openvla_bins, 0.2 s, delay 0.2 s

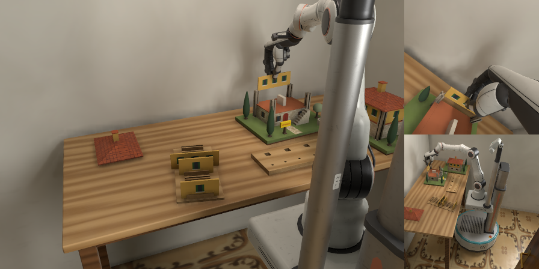R 298 -253 1394, 3 83 56, -38 -51 78, 0, tips 21 56 176, 34 77 178, 9 78 178, -14 61 79, -31 58 74. Base. Camera 621, -3 -89 -46

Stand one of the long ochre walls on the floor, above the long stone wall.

128 130 129 128 127 130 1 128 128 128 128 128 128 128 128 128 128 128 128 128 128 128 128 128 128
